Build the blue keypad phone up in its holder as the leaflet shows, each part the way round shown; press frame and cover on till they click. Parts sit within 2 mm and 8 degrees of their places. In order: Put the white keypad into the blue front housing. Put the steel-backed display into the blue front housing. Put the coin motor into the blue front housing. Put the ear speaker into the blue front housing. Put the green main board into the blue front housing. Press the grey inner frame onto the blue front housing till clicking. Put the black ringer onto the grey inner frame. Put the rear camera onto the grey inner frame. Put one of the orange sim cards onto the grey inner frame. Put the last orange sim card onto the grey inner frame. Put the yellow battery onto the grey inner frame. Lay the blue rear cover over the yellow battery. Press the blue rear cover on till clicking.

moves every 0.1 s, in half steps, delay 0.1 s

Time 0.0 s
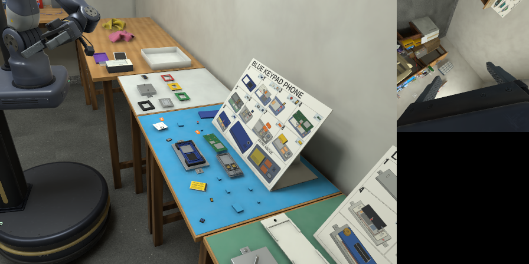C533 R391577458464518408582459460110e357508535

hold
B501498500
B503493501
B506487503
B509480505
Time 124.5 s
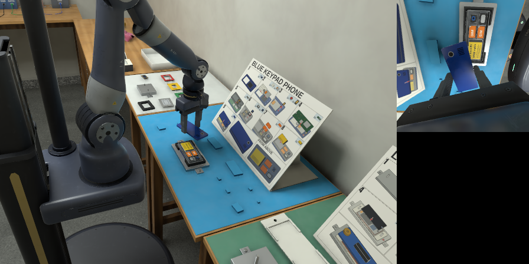C533 R503649476500600501421500439052e454530445

R499532432499530498500
R501526463499514498500
R502512489
R502504499498500501500
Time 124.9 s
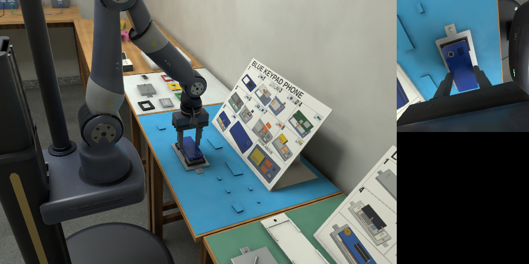C533 R502655461500600501408501461052e455530441

hold
hold
R500500500
hold
hold
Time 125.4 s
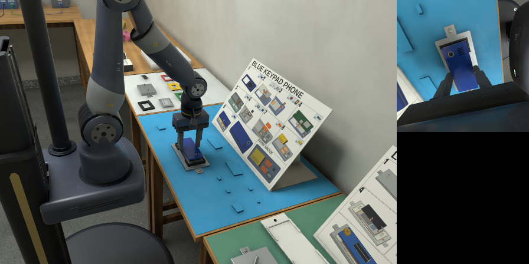C533 R502656461500600500408500461052e456530442

hold
hold
R500500500
R500502500
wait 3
R500504500
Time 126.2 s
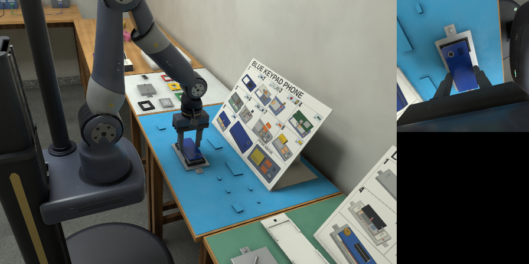C533 R502656461500600500408500461052e456530442

R500510500
R500512500
R499508498
hold
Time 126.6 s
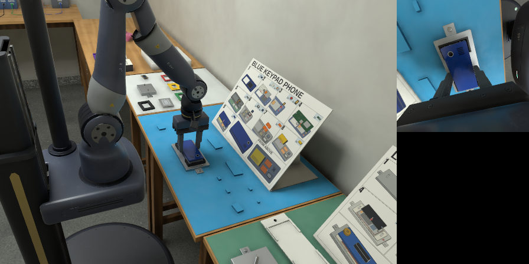C533 R502658461500600500408500461052e458530443

hold
hold
R502500499500500500504
hold
hold
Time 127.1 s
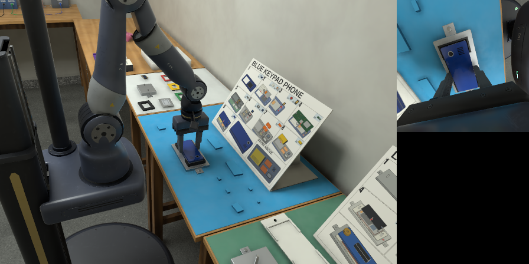C533 R502658461500600500408500461054e459531443

hold
R500496500
R499490498
R500486497
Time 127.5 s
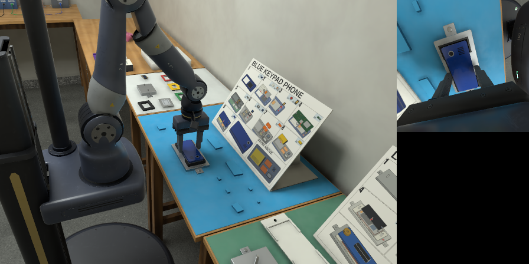C533 R502658461500600500408500461056e459531443

R503486493
R503490491500500500474
R503494491
R503498493
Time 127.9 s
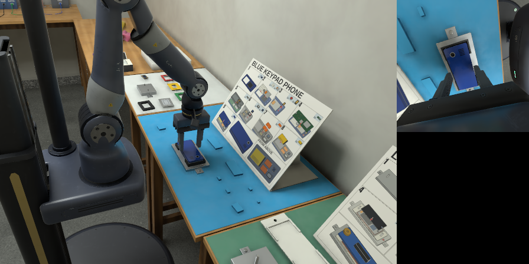C533 R503655460500600500408500461049e456530442

R500502497
R499506498
R499508498
R499508498
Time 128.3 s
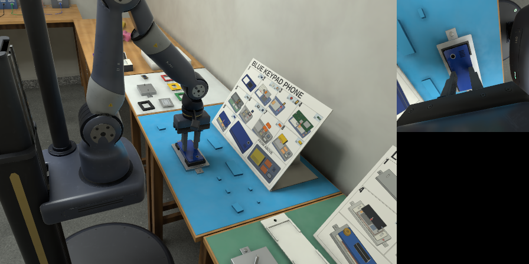C533 R503656459500600500408500461030e456530441

R500506500
R500506500
R500506500
R500510500
R500516500
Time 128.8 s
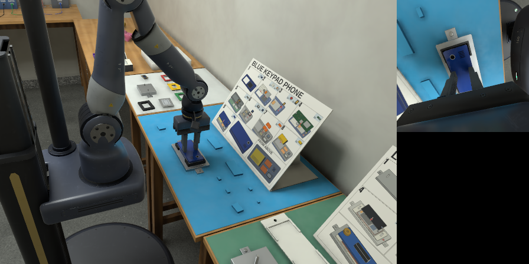C533 R503657459500600500408500461030e458530442

R499520498
R499522498
R500524500
hold
R500520500
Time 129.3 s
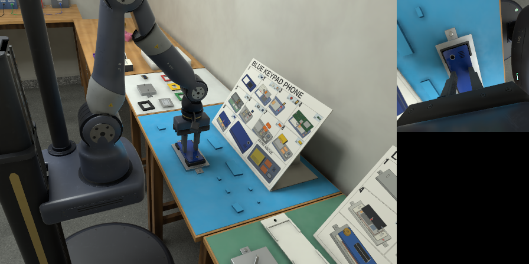C533 R503658459500600500408500461030e458530442

R500512500
R500508500
R500504500
R500502500
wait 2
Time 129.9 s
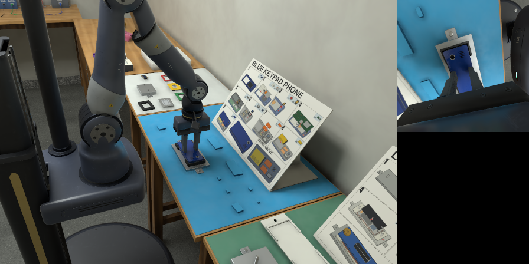C533 R503657459500600500408500461030e458530442

R500498500
R500490500500500500540
R500468500500500497540
R499442498502500496540
R499420498507500485540
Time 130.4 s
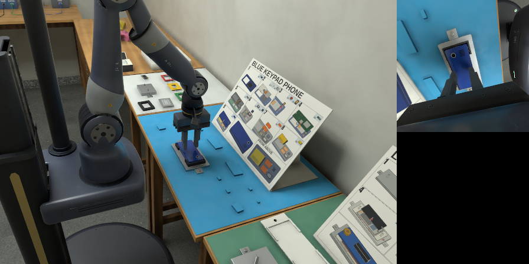C533 R503652459501600500408501461030e455530441

R500412500512500472540
R500430500515500458540
R504456502517500454540
R506482501513500469540
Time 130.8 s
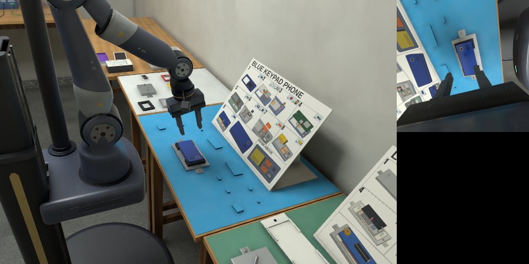C533 R503637459526596509411527462056e430528431

R504500499505500489540
hold
R503502500
hold
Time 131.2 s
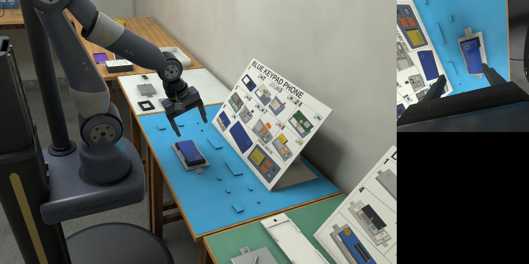C533 R504636460534593513414537464092e422530428

hold
hold
hold
hold
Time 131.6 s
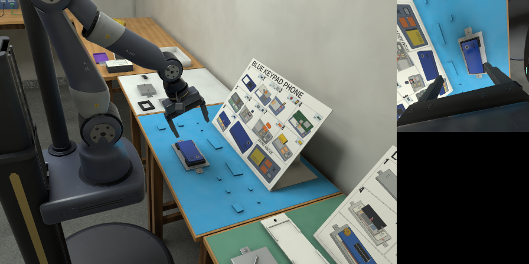C533 R504636460534593513414536464100e422530428

hold
hold
hold
hold
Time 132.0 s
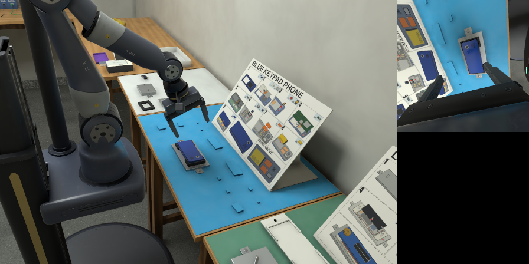C533 R504636460534593513414536464100e422530428

hold
hold
R500500500
done
